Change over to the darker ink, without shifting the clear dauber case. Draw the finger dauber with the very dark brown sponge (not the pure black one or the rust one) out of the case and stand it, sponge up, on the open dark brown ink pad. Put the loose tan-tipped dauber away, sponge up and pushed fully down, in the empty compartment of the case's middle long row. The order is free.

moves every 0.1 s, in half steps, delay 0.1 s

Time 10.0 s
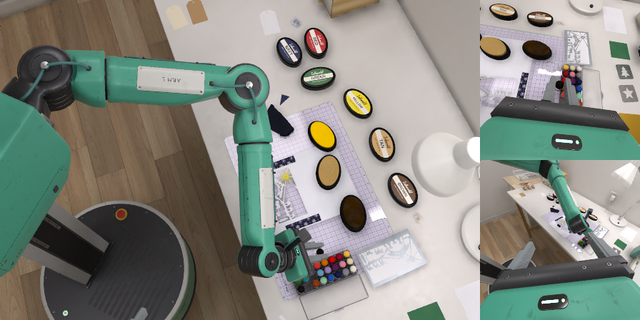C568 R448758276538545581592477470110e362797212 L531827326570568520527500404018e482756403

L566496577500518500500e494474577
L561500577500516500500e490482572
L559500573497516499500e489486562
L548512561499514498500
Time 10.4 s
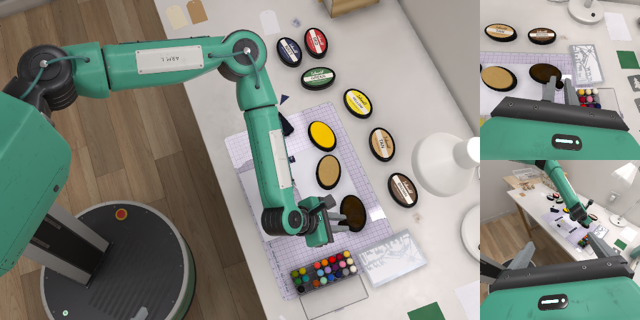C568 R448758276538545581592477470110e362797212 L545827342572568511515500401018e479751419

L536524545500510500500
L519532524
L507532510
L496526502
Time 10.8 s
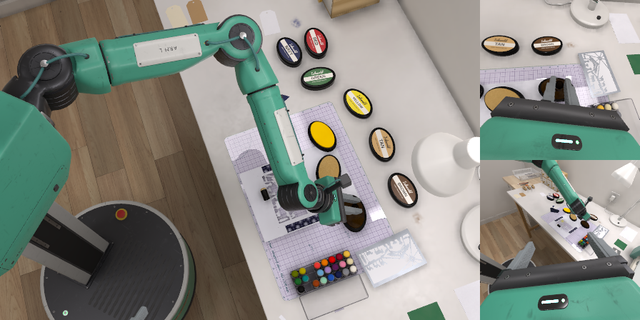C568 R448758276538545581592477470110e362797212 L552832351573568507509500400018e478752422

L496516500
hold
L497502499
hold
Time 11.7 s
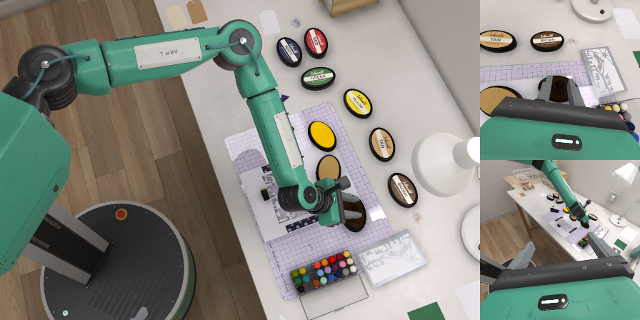C568 R448758276538545581592477470110e362797212 L552836351573568506508500400033e478754422

L496494500
L491478500496496502500
L487462500493492504500
L478454500486490507500e500474518
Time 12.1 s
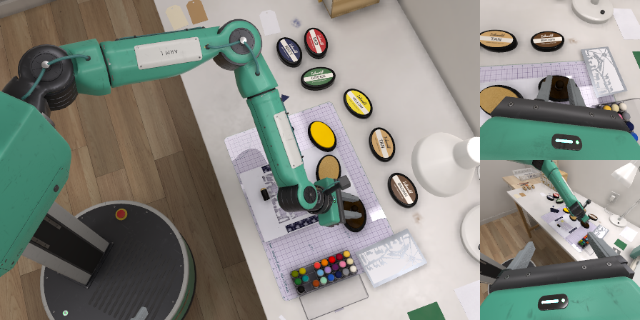C568 R448758276538545581592477470110e362797212 L551834351572569506510498401033e478753423

L470452499478490509500
L471462497471502508500
L477478494470516506503
L480486492470522504500
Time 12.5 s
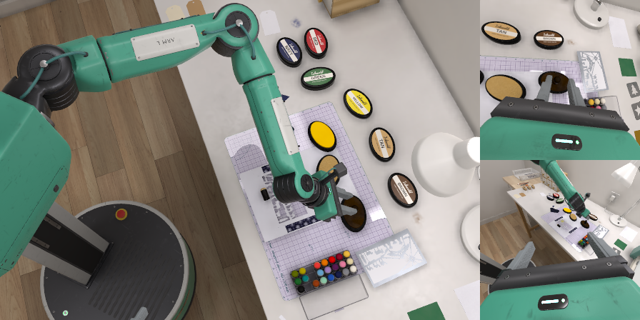C568 R448758276538545581592477470110e362797212 L546826350568573498514485402033e476749430

L482488491470526504500
L483490493471528501500
L485486492471528501500
L486484494471528501500
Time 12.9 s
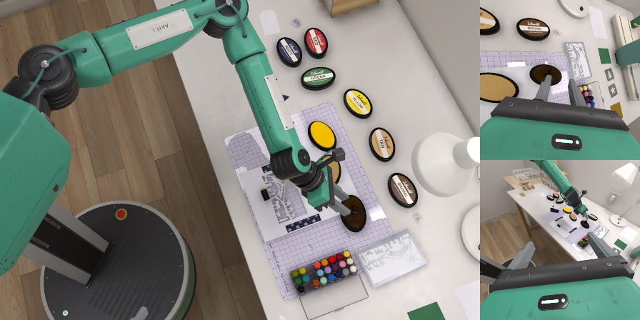C568 R448758276538545581592477470110e362797212 L543823348563570467494462408036e469748444

L486484498471528501500
L486484503471526501500
L487480506470524502500
L486476512467520501500
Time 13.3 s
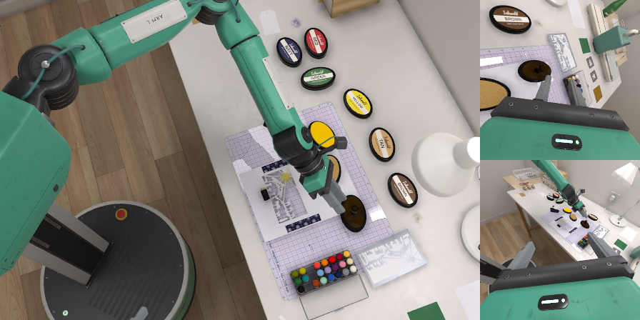C568 R448758276538545581592477470110e362797212 L540821348554562444479446419036e465746450

L488474522465516502500
L490474534463508503500e488478520
L495470543464496505500e475504530
L492478547468486507500e465520538
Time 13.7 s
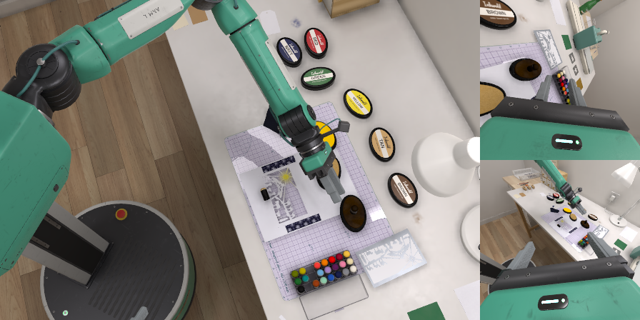C568 R448758276538545581592477470110e362797212 L538815354547544423472425440036e461741457

L497478547469480509500e463524537
L498484546474476511500
L497488544478472513503
L496490540479470515500
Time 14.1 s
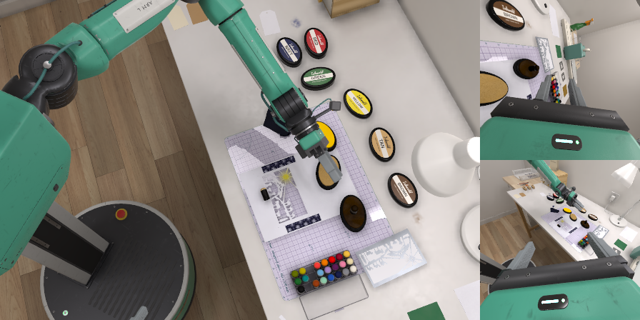C568 R448758276538545581592477470110e362797212 L538812364556531423486412455036e452746465

L495492538480470514500
L493494535483470515500
L491494531484470517500
L488496530485470519500
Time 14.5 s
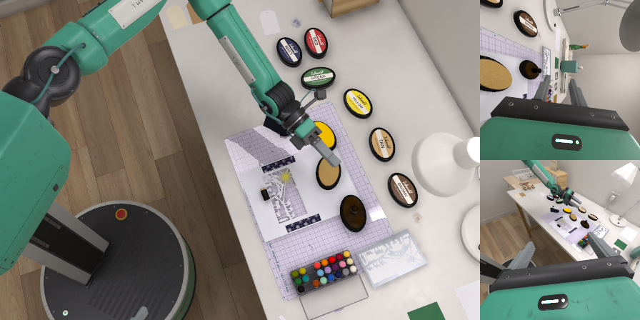C568 R448758276538545581592477470110e362797212 L537810373569528433505406467039e447746469

L487500527486470521500
L485502523487470522500
L481506521488472526500
L477508516489474528500
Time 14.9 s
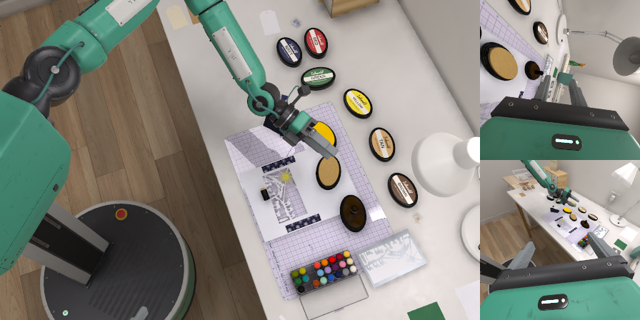C568 R448758276538545581592477470110e362797212 L535811378577532444523405479039e445744471

L472508512489476528500
L470510506490476530500
L467512501494478532500
L464514496495482534500
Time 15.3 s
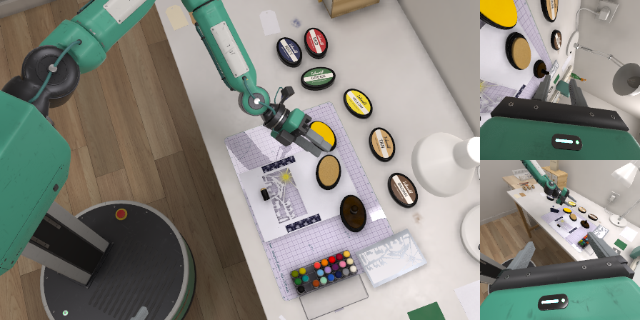C568 R448758276538545581592477470110e362797212 L530813381578544455546411493039e444741472

L461516493495484534500
L459516489496486536500
L456518484497488538500
L456518480497490538500
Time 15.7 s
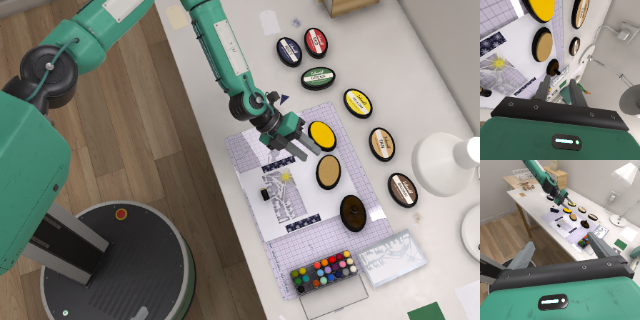C568 R448758276538545581592477470110e362797212 L522817379570561463567426503039e445740472

L453520479497492538500
L451522478499492538500
L453522477499494538500
L449522474497494539500e527496478
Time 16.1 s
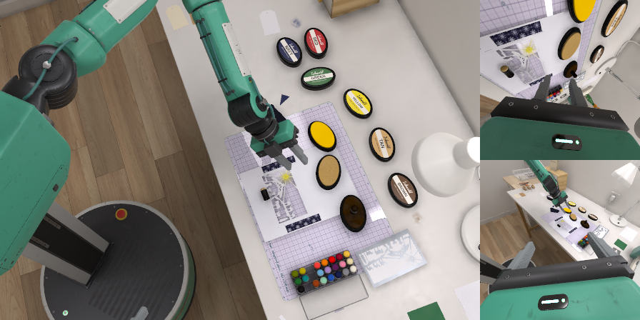C568 R448758276538545581592477470110e362797212 L513822375553577465584447510039e447739469

L449522474497494539500
L449524474497494538500
L446530478497492538500
L448532486492488533500
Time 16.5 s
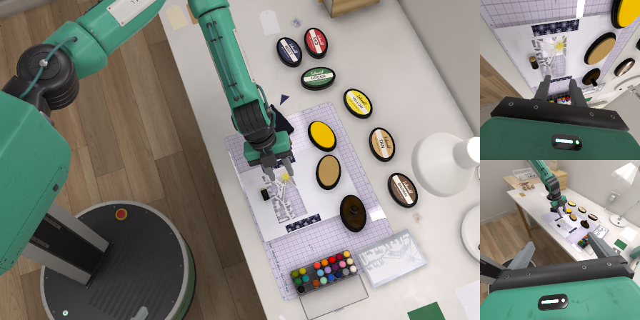C568 R448758276538545581592477470110e362797212 L503827369530589465595474515039e452739465

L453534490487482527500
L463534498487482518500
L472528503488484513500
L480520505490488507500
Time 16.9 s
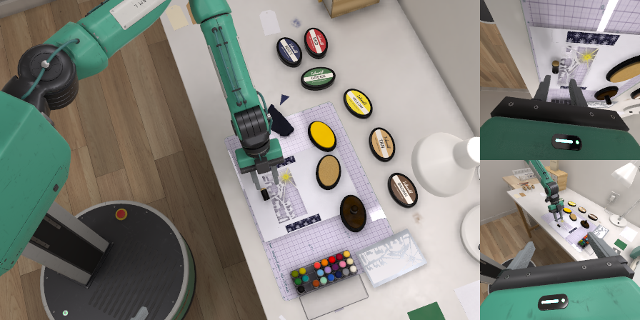C568 R448758276538545581592477470110e362797212 L494835367516590460596495527039e453742464

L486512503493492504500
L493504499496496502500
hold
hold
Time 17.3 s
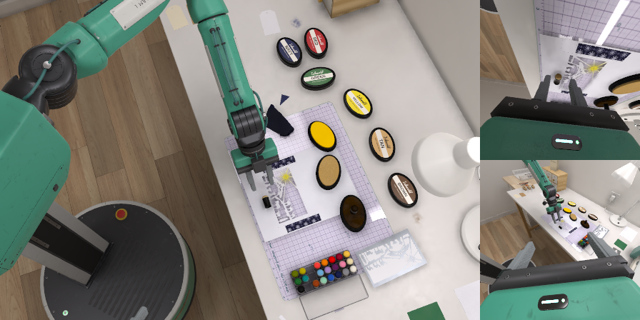C568 R448758276538545581592477470110e362797212 L491838368515588456594500533039e452742465

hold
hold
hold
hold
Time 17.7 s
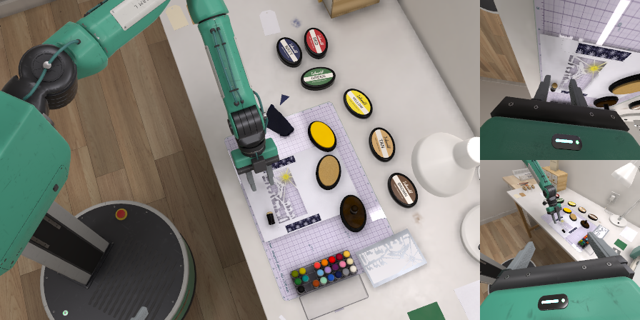C568 R448758276538545581592477470110e362797212 L491838368515588456594500533039e452742465

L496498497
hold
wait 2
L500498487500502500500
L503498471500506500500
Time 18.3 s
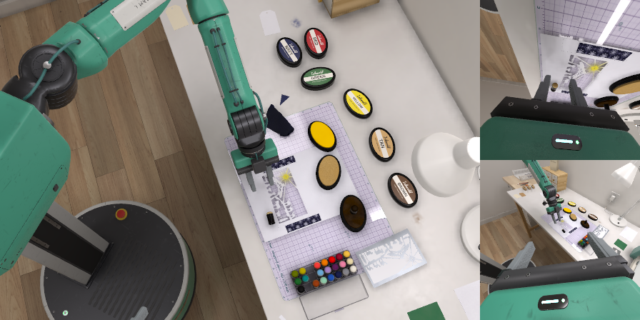C568 R448758276538545581592477470110e362797212 L491838367515588456594500533039e453743465

L506498454500508500500
L509498446500510500500
L509498446500510500500
L508498453499510498500
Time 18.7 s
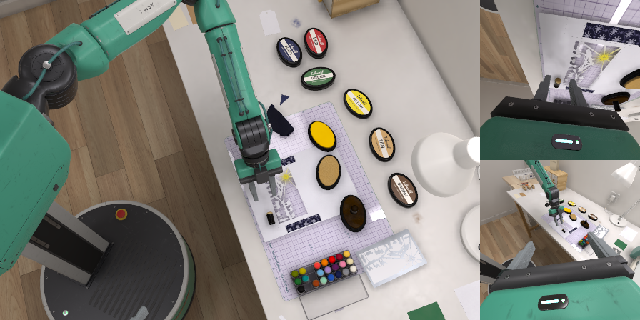C568 R448758276538545581592477470110e362797212 L493838359513588455596500528039e457745459

L505498466501508497500
L502496477
L499496489500502500500
hold
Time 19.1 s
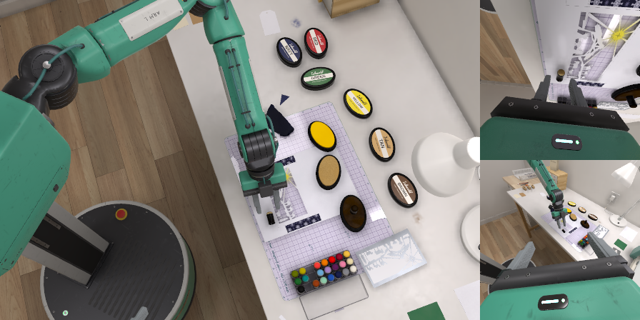C568 R448758276538545581592477470110e362797212 L495838351511589455597500522039e462747454

hold
hold
hold
L500510500500500500497e507500492
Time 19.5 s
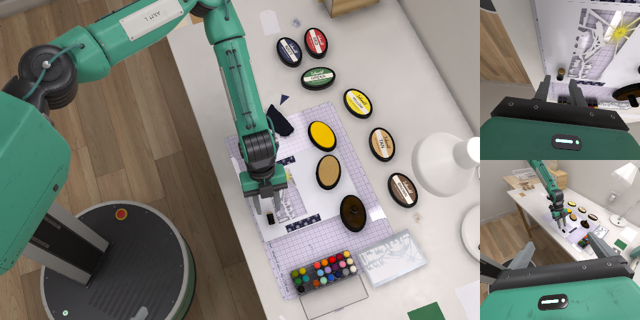C568 R448758276538545581592477470110e362797212 L495838351510588454598500522039e462747454

L500520500500498500494e509506487
L500524500e507510487
L497524499e505514488
L497520499e506508490
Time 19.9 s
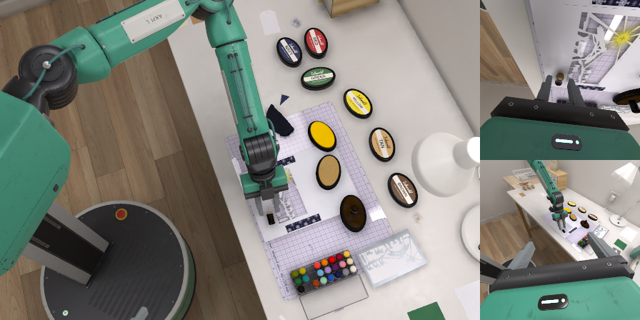C568 R448758276538545581592477470110e362797212 L496843351511588454597500523033e463749452

L497516499499500498492
L497508499
L496504502500500500500
hold
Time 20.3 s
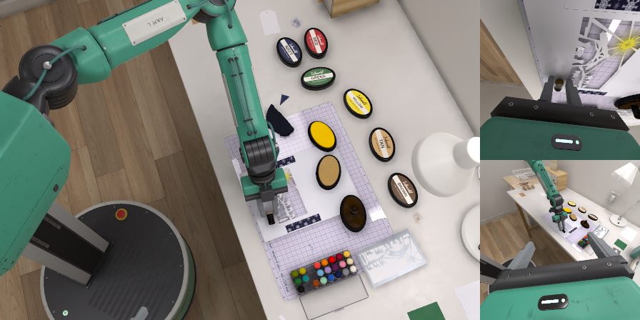C568 R448758276538545581592477470110e362797212 L496846351511588454597500523025e464749451

hold
hold
L497498499500500500490
hold
hold
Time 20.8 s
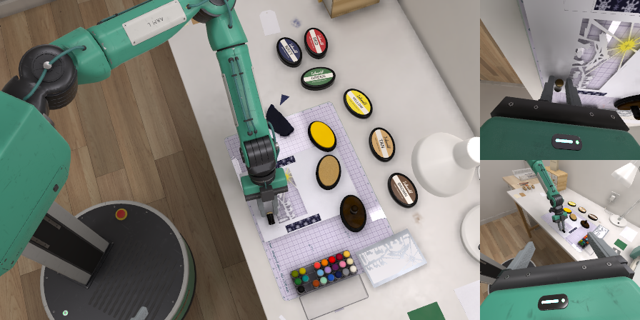C568 R448758276538545581592477470110e362797212 L496846351511588454597500523017e464749451

hold
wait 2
L499480498503504496500
L502460495505510493500
L505446488510516488500
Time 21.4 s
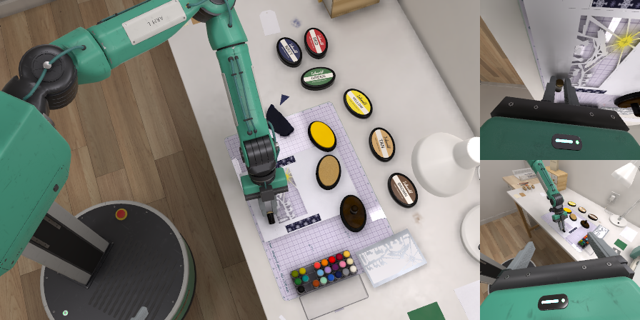C568 R448758276538545581592477470110e362797212 L496844351511589455598498521017e464749451

L507442483512522485500
L510450479513526482500
L512466480515528481500
L512476478517528480500
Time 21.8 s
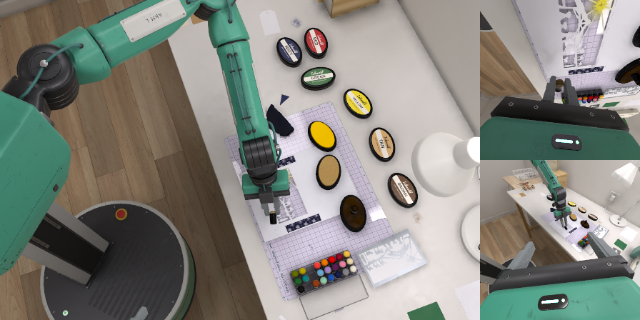C568 R448758276538545581592477470110e362797212 L499833347515591462599484500017e466744449

L512482478516528478500
L512486478516528478500
L512488478515528481500
L512488478517528480500e524486463
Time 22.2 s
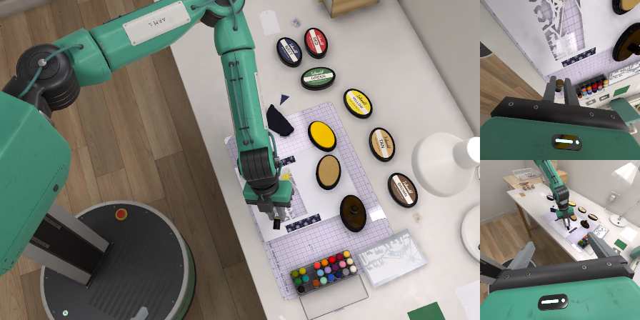C568 R448758276538545581592477470110e362797212 L501830343521593469594472480017e470743444

L512488478516528478500
L513488478514530479500
L513490478515528481500
L513488478517528480500
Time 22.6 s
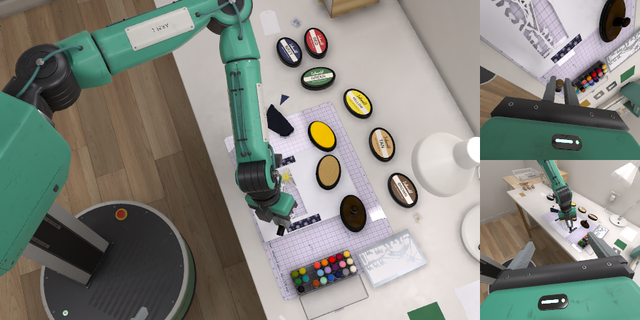C568 R448758276538545581592477470110e363797212 L505828338529592475582463457017e474741437

L513488478516528478500
L513490478516528478500
L513492478516530478500
L513490478514530479500
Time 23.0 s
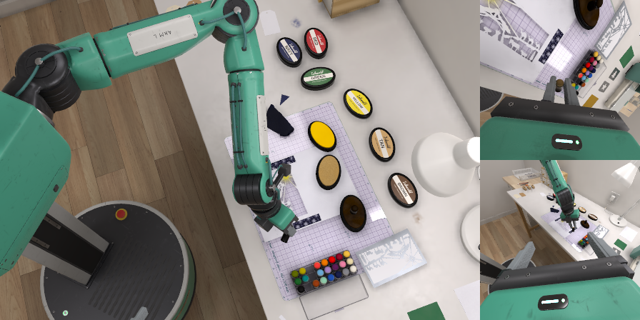C568 R448758276538545581592477470110e363797212 L508826333539590479562458434017e478739428

L512492476515528481500
L513492478517528480500
L514492475516528478500
L512494476514528479500e512488465
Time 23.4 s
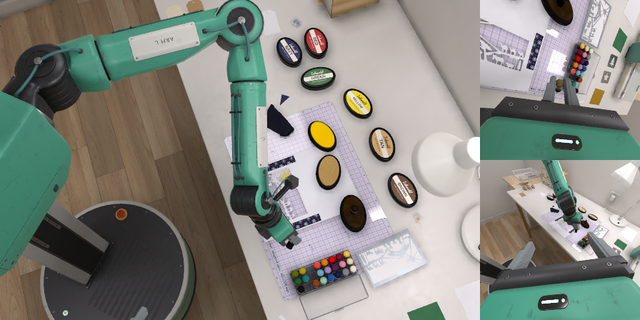C568 R448758276538545581592477470110e363797212 L512824327548586481540459418017e480738422

L512494476516528478500
L514492475516528478500
L514494475517530480500
L514496475515530481500
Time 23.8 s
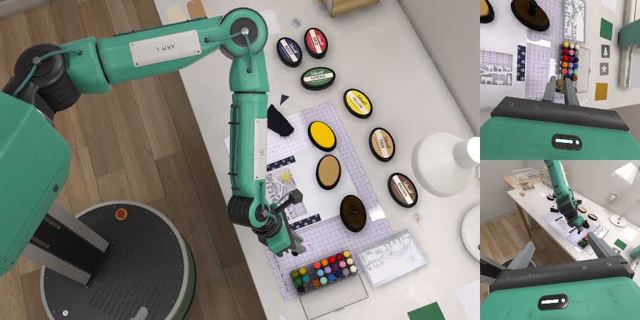C568 R448758276538545581592477470110e362797212 L515824323556581480518465408017e482736416

L512496476514528479500
L512496476516528478500
L512496474517528480500
L512500474515528481500
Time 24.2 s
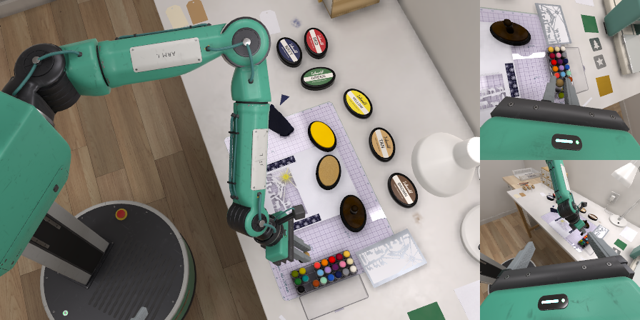C568 R448758276538545581592477470110e362797212 L518823317563575477494476403017e484735410

L513504473514530479500
L512510476514528479500
L511516477515526481500
L508520480512522485500e501520479
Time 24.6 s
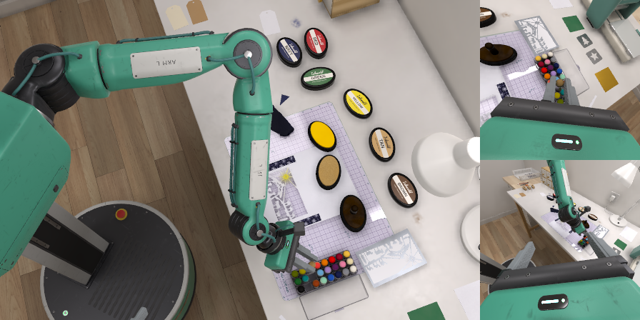C568 R448758276538545581592477470110e362797212 L521825311568568472471490405017e485735404

L505522484509520487500e499530489
L504518489506514490500e498530492
L502512495504508494500
L501504497
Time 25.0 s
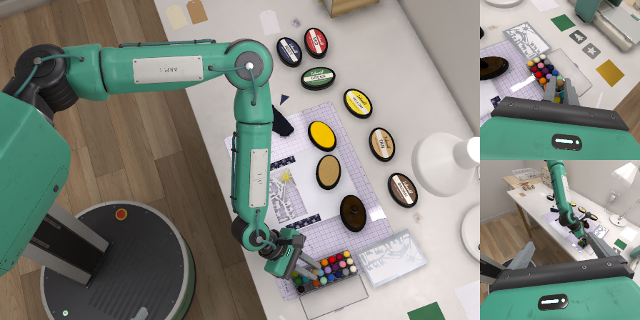C568 R448758276538545581592477470110e362797212 L523829308570564468459499409017e485740401

hold
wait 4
L499498503
hold
L497498504
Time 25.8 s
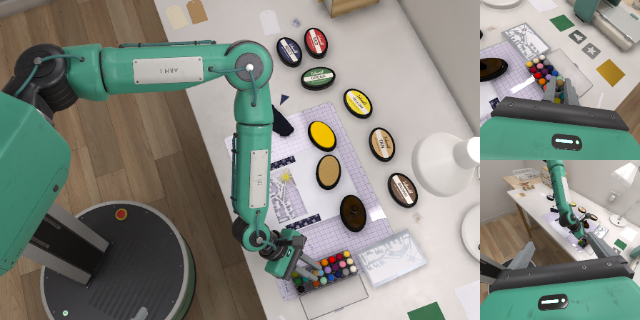C568 R448758276538545581592477470110e362797212 L523830308570564468458500409017e484741401

hold
hold
L497502499
L496506497
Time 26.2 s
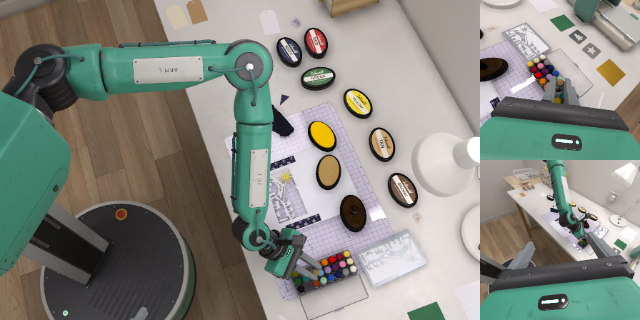C568 R448758276538545581592477470110e362797212 L523830308570564468458500409017e484741401

L496512497497500499500
L497516499
L498518501
L498516501
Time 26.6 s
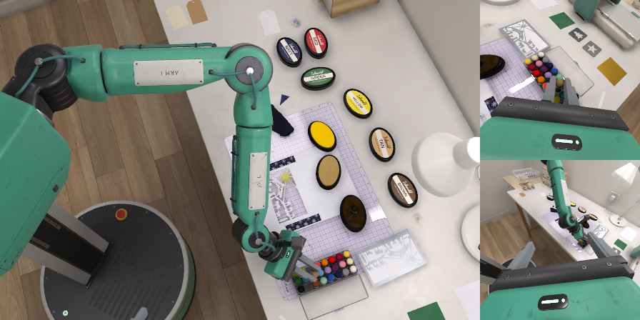C568 R448758276538545581592477470110e362797212 L523833308570563467458499409017e484743400

L498510501
L500506500
L502502499
L502502499
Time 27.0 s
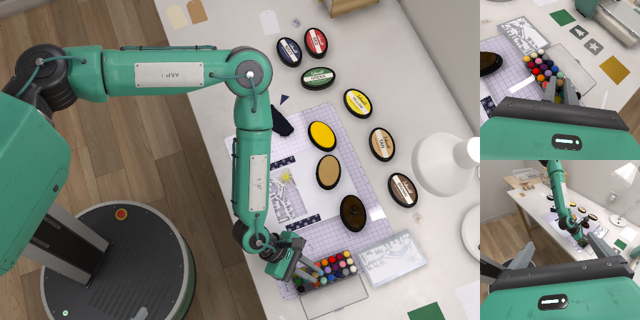C568 R448758276538545581592477470110e362797212 L523836308570563467458499409017e484745400

L498500501497500490500
L495502503492500479500
L491502505488500477500
L491500505488500477500
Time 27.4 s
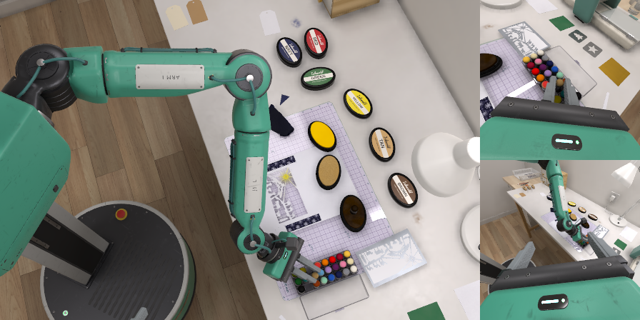C568 R448758276538545581592477470110e362797212 L523837308576555465458500409017e483749400

L493498504492500484500
hold
hold
L498498501500500500504
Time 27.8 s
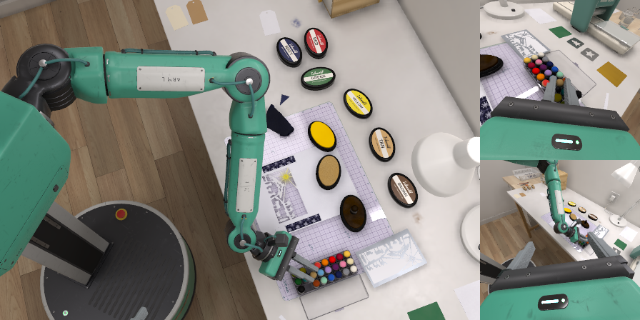C568 R448758276538545581592477470110e362797212 L522837308580546463458499409017e482754401

hold
hold
hold
hold
L498492501
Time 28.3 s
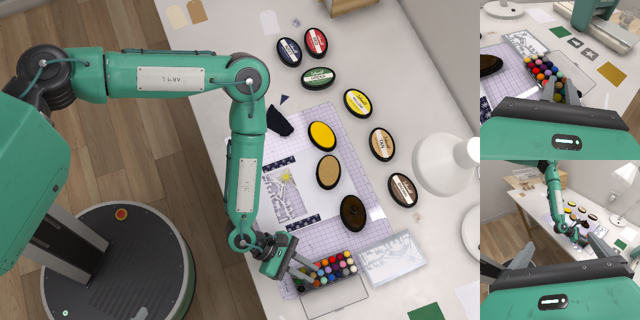C568 R448758276538545581592477470110e362797212 L522837308580547463458499409021e482754401

L498484501
L498480501
L498484501500500500479
L500494500
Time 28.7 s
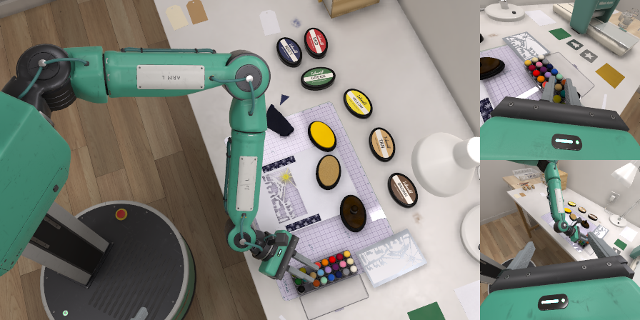C568 R448758276538545581592477470110e362797212 L522834308580547463458499409018e482753402

L502506499
L502512499
L500512500
L498508501
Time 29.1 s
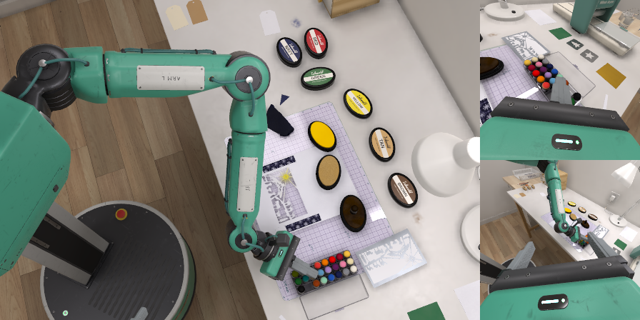C568 R448758276538545581592477470110e362797212 L523836308580547463458499409000e482753402

L496504502
L498502501
hold
hold
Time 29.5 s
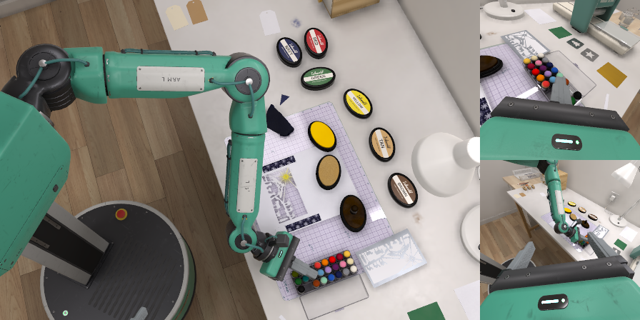C568 R448758276538545581592477470110e362797212 L523837308580546462458499409000e482754401

hold
L495484503e504484496
L491464505501500502520
L485440510502502504500
L472426516504502507540
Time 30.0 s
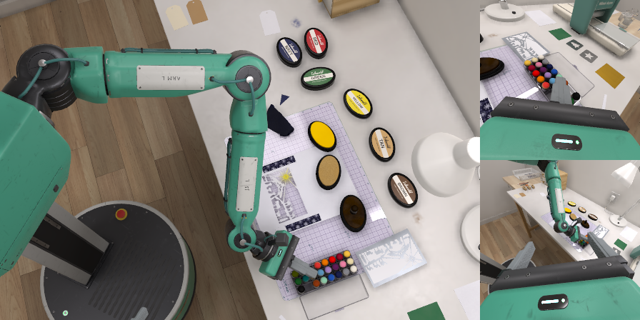C568 R448758276538545581592477470110e362797212 L522833308580547463458499409000e483751402

L461418520508502512537
L454420523510502515540
L457430522508504516524
L464446518506504513512e498448523
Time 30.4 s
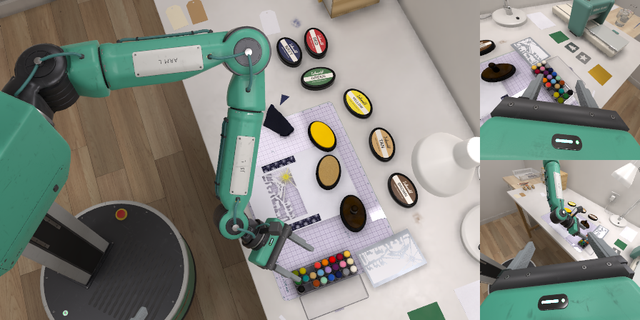C568 R448758276538545581592477470110e362797212 L515817312575555464457500410078e483738410

L475462513506502508500
L484474508504500504500
L490486503
hold
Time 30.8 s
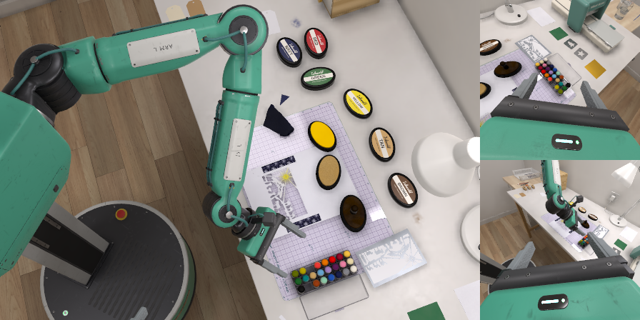C568 R448758276538545581592477470110e363797212 L509808315571561465455501411090e483730414

hold
hold
hold
hold
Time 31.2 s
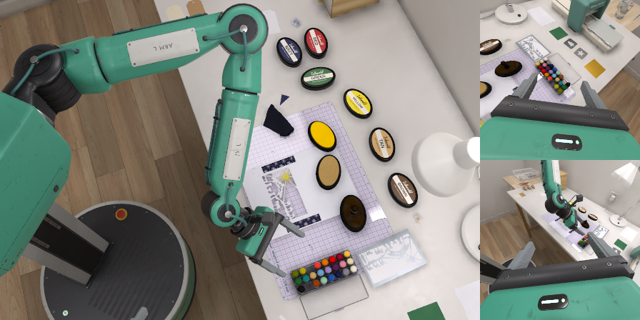C568 R448758276538545581592477470110e363797212 L508808315571561465455500411090e483729414

hold
hold
hold
hold
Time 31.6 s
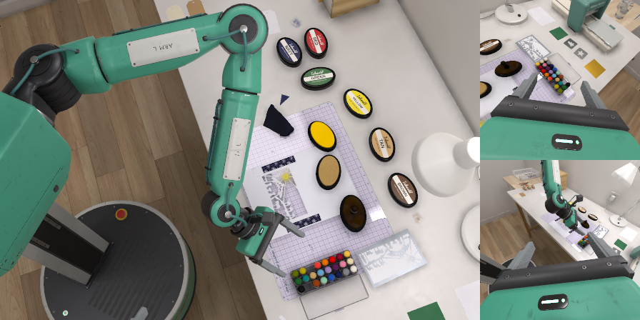C568 R448758276538545581592477470110e363797212 L508808315571561465455500411090e483730414

done
